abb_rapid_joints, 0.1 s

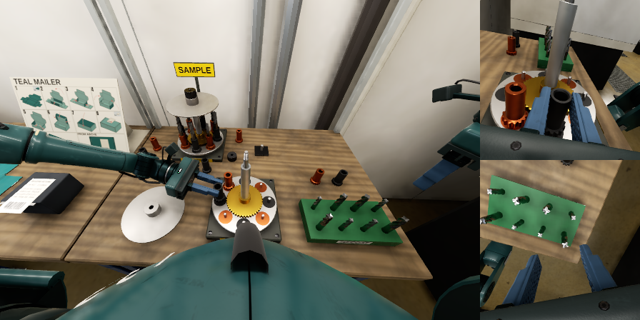R joints 139 85 -118 124 -75 105 9, 321 -368 233, 0 0 -100, 51 -86 0, 50. L joints 100 49 -140 106 -160 -48 43, 363 80 107, -18 -96 -21, -98 18 0, 25. Torso joints 407. Base. Camera 110 3 486, 69 3 -72, 4 -100 0
T_ROB_R: MoveAbsJ [138.8,85.2,-118.0,123.7,-75.2,105.0,9.0], vmax, fine, tool0;
T_ROB_R: g_MoveTo 50.4;
T_ROB_L: MoveAbsJ [100.5,48.5,-140.4,106.5,-160.1,-48.3,42.7], vmax, fine, tool0;
T_ROB_L: g_MoveTo 24.9;
Set_torso [407.0];
Set_base [0.0,0.0,0.0];

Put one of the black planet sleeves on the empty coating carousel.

T_ROB_L: MoveAbsJ [99.6,48.3,-140.2,105.9,-160.0,-48.4,42.1], vmax, fine, tool0;
T_ROB_L: g_MoveTo 0.0;
Set_base [-0.1,0.0,0.0];
